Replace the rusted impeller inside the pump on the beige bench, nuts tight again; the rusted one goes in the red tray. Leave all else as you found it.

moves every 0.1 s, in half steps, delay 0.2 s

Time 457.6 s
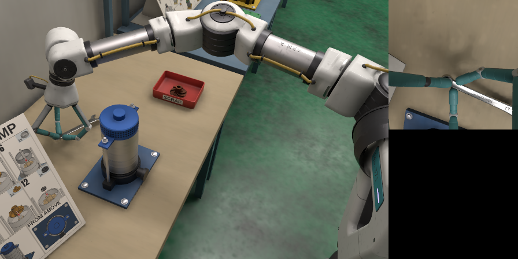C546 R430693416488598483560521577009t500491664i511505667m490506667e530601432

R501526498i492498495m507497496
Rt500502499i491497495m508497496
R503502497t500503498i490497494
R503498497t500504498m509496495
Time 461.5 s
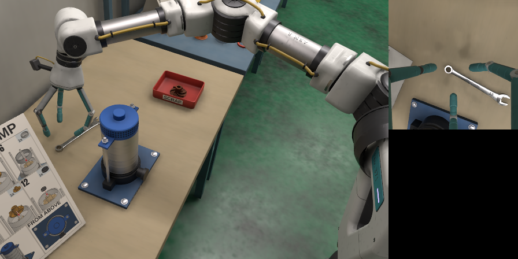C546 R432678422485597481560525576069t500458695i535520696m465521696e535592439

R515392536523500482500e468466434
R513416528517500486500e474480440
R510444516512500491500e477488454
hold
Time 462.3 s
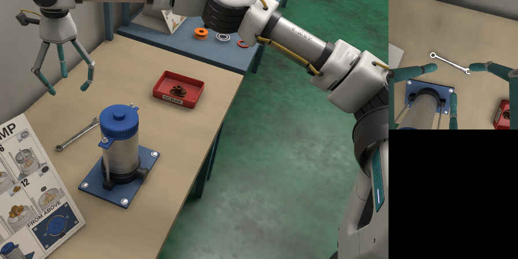C546 R436651433500600500562500578070t500458697i536521697m464521697e529580425

hold
hold
hold
hold
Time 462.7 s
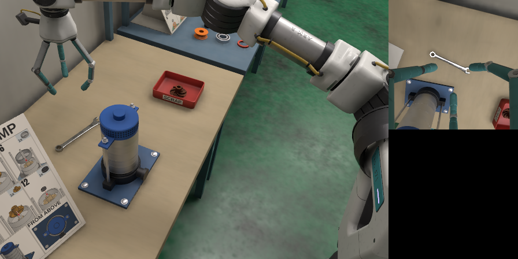C546 R436651433500600500562500578070t500458697i536521697m464521697e529580425

hold
hold
hold
hold
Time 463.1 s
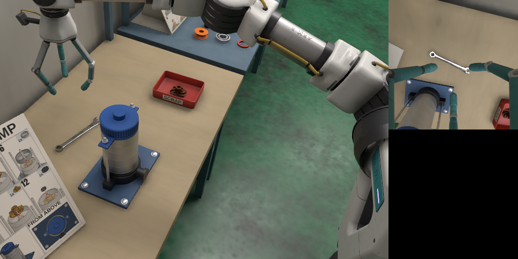C546 R436651433500600500562500578070t500458697i536521697m464521697e529580425

done
